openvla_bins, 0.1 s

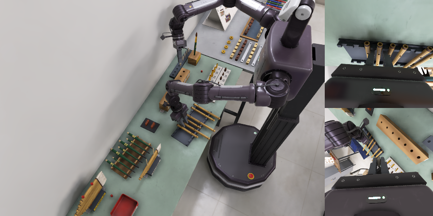R 104 -281 1580, 12 93 34, -14 -32 94, 10. L 135 93 1625, 37 71 60, 60 -68 43, 22. Base. Camera 2220, -3 -55 -84

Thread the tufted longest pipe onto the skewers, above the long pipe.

128 128 128 128 128 128 0 128 128 128 128 128 128 1 128 128 128
